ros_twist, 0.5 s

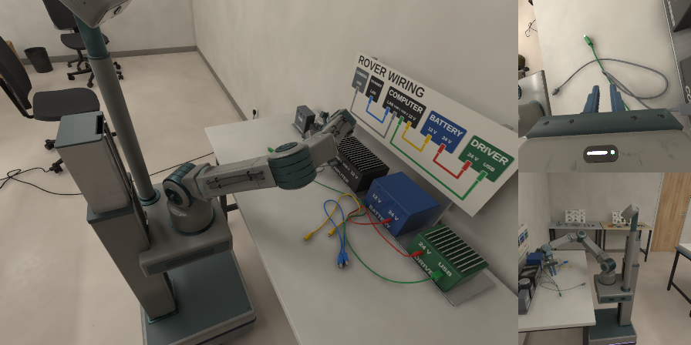R 526 63 898, -27 46 -85, 93 -12 -36, 19. Base. Camera 21 -631 1540, 31 67 -67, 92 -38 4

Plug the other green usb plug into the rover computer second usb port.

twist: {linear: {x: -0.040, y: 0.217, z: -0.028}, angular: {x: -0.06, y: 0.16, z: 0.62}}
gripper: {position: 0.019}
cmd_vel: {linear: {x: 0.000, y: 0.000}, angular: {z: 0.000}}
